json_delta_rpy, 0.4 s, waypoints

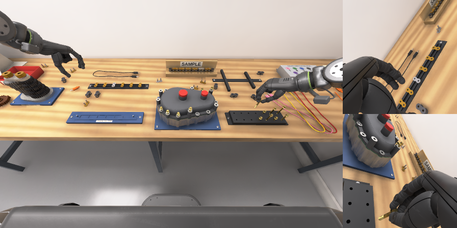R 476 -356 982, 7 9 -99, 58 80 12, 1, tips 12 32 104, 19 46 105, 6 45 105, -8 34 49, -18 33 45. L 543 361 1072, 0 -1 -100, -92 39 0, 46, tips 13 -10 104, 20 -69 105, 5 -68 105, -8 -34 55, -18 -33 50. Base. Head 0 53. Camera 127 0 1349, 60 0 -80, 0 -100 0

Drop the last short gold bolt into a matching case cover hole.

{"right": {"position": {"x": 18.5, "y": 91.0, "z": 50.0}, "rotation": {"roll": 0.1, "pitch": 0.1, "yaw": 0.1}, "grip": 0.00, "thumb": {"thumb_x": 0.9, "thumb_y": 5.2, "thumb_z": -1.4}, "index": {"index_x": -0.5, "index_y": -2.5, "index_z": -1.5}, "middle": {"middle_x": -1.1, "middle_y": -3.4, "middle_z": -2.2}, "ring": {"ring_x": -0.3, "ring_y": 0.1, "ring_z": -0.5}, "little": {"little_x": 0.0, "little_y": 1.0, "little_z": -1.1}}, "left": {"position": {"x": 0.2, "y": 0.1, "z": -0.2}, "thumb": {"thumb_x": -0.4, "thumb_y": 0.2, "thumb_z": 0.0}, "index": {"index_x": 0.0, "index_y": -0.2, "index_z": 0.0}, "middle": {"middle_x": 0.0, "middle_y": -0.4, "middle_z": 0.1}, "ring": {"ring_x": 0.0, "ring_y": 0.1, "ring_z": 0.0}, "little": {"little_x": 0.1, "little_y": 0.0, "little_z": 0.1}}}
